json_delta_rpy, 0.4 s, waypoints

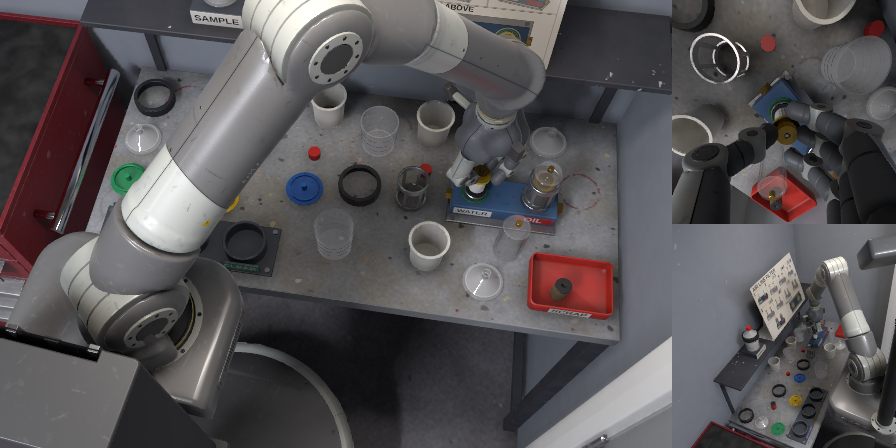R 493 -403 124, 5 -3 -100, 78 -62 6, 19, tips 0 -19 174, 30 11 175, 0 24 179, -30 11 175. Base. Camera -183 -330 1199, 43 12 -90, 24 -97 -1

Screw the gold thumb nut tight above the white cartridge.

{"arm": {"position": {"x": 0.9, "y": -0.8, "z": 0.0}, "rotation": {"roll": 0.0, "pitch": 0.1, "yaw": -50.8}, "grip": 0.03, "thumb": {"thumb_x": 0.0, "thumb_y": 12.8, "thumb_z": -5.4}, "index": {"index_x": 0.0, "index_y": -0.1, "index_z": 0.0}, "middle": {"middle_x": 0.0, "middle_y": -16.1, "middle_z": -5.2}, "ring": {"ring_x": 0.0, "ring_y": -0.1, "ring_z": 0.0}}}
